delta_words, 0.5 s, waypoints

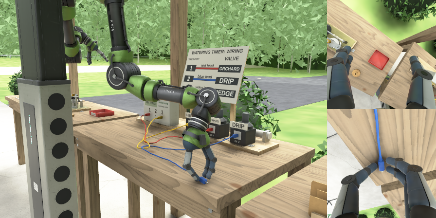R 119 350 789, 15 98 -11, 89 -9 45, 20, tips 0 -19 146, 12 18 147, -12 17 147. L -474 -13 1947, 26 88 39, 93 -12 -35, 126, tips 0 75 145, 12 -74 147, -12 -74 147. Base. Camera 373, 0 17 98, 100 1 0

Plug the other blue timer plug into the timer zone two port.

R down 6 tipaway 0 close 20t500503499i500491500m500495499 L left 1 B500500500
